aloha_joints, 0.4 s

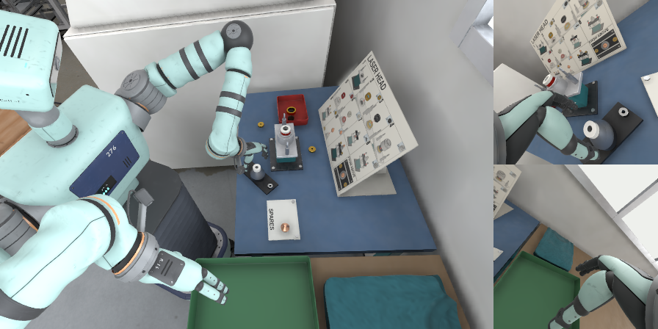R joints 118 71 -77 117 -125 99 -136, 480 -139 351, 0 0 -100, 100 0 0, 81, tips 13 -10 103, 18 89 104, 3 90 105. L joints 107 68 -116 136 -152 109 -59, 389 276 97, 0 1 -100, -45 -89 -1, 69, tips 12 2 104, 18 -80 106, 4 -80 106. Torso joints 224. Base. Camera 636 -160 801, -32 48 -82, 91 41 -11
[1.860, 1.192, -2.018, 2.382, -2.649, 1.910, -1.032, 0.86, 0.012, 0.002, 0.104, 0.018, -0.080, 0.106, 0.004, -0.080, 0.106, 2.065, 1.234, -1.349, 2.044, -2.189, 1.727, -2.374, 1.00, 0.013, -0.010, 0.103, 0.018, 0.089, 0.104, 0.003, 0.090, 0.105, 0.224, 0.000, 0.000, 0.000]

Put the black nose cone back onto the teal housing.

[1.834, 1.184, -2.022, 2.373, -2.670, 1.894, -1.012, 0.70, 0.012, -0.006, 0.104, 0.018, -0.074, 0.106, 0.004, -0.073, 0.106, 2.065, 1.234, -1.349, 2.044, -2.189, 1.727, -2.374, 1.00, 0.013, -0.010, 0.103, 0.018, 0.089, 0.104, 0.003, 0.090, 0.105, 0.224, 0.000, 0.000, 0.000]
